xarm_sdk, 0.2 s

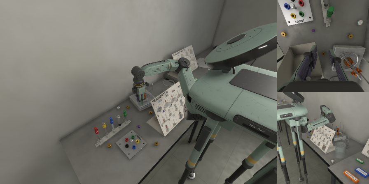R 587 127 208, -1 0 -100, 99 -17 0, 36. Base. Camera 31 601 862, 61 -51 -61, -67 -74 -4
arm.set_servo_cartesian([586.9, 127.2, 207.8, -179.7, 0.3, 80.3])
arm.set_gripper_position(255)
base.move(0.0, 0.0, 0.0)

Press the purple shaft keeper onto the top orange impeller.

arm.set_servo_cartesian([566.4, 156.9, 167.8, -178.4, -0.2, 80.3])
